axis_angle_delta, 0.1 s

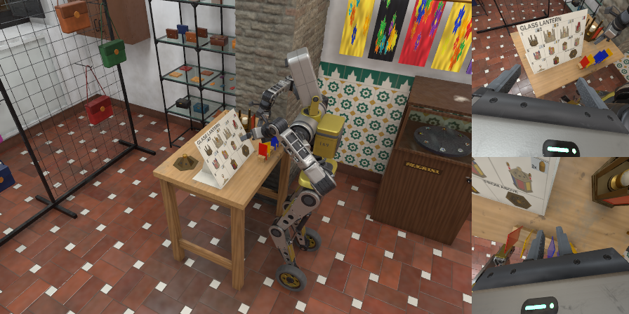R 367 -116 171, 21 4 -98, 48 -88 7, 24. L 205 335 406, 66 -41 -63, -58 -81 -9, 110. Base. Camera -295 1506 1223, 36 -72 -59, -89 -45 -1

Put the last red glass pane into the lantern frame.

right position: -1.7 2.5 0.2; rotation: 0.17 -0.14 -0.97 9.2
left position: 0.0 0.0 0.0
base: 0.0 0.0 0.0
